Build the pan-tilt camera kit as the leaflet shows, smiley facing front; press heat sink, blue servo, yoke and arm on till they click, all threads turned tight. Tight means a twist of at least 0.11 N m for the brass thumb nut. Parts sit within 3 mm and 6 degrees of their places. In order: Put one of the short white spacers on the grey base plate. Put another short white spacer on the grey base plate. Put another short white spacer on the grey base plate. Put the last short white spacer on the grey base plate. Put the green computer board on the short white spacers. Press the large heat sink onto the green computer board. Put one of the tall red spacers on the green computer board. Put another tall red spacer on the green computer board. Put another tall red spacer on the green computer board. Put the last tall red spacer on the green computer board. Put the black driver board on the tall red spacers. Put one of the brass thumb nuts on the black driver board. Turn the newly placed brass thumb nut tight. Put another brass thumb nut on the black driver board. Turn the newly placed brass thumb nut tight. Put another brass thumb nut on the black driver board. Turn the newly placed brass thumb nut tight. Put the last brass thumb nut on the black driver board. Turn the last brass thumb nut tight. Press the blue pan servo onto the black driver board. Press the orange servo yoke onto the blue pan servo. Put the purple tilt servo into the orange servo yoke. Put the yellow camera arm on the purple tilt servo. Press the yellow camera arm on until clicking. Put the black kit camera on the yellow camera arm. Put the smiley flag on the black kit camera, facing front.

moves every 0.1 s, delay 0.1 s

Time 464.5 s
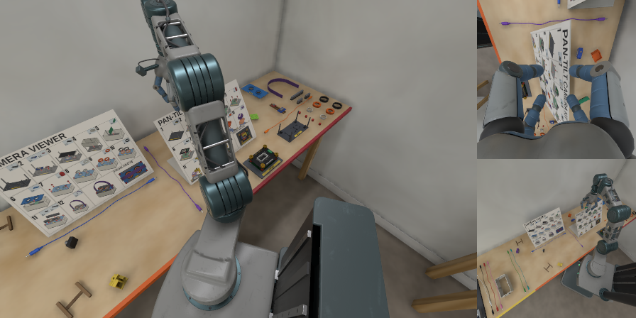C551 R446606407500600500506500600070t500455658i544500657m500544658r455500658e478554343 E426550

R482500489500495500500 B505500477
R483500489500495500500 B505500478
R484500488500495500500 B505500478
R484499488500495500500 B505500478
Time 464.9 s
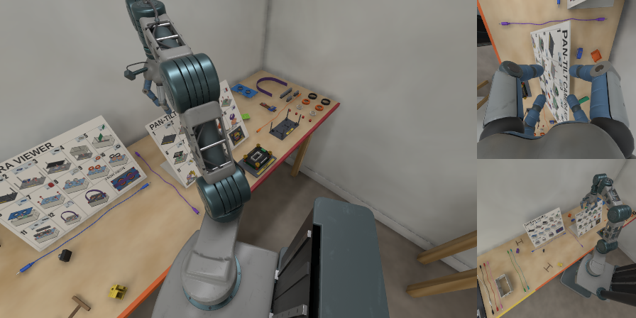C551 R439606402500600500498500600070t500455658i544500657m500544658r455500658e475553341 E426550

R484499489500496500500 B505500478
R485500489500496500500 B505500479
R485501489500495500500 B505500480
R485500488500495500500 B505500480
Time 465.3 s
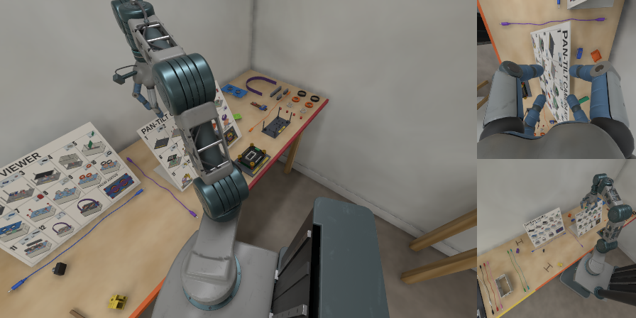C551 R432606397500600500491500600070t500455658i544500657m500544658r455500658e473553339 E426550

R486499488500496500500 B505500480
R487500488500496500500e497500497 B504500480
R487500488500496500500e498501498 B504500481
R488500489500496500500 B504500482
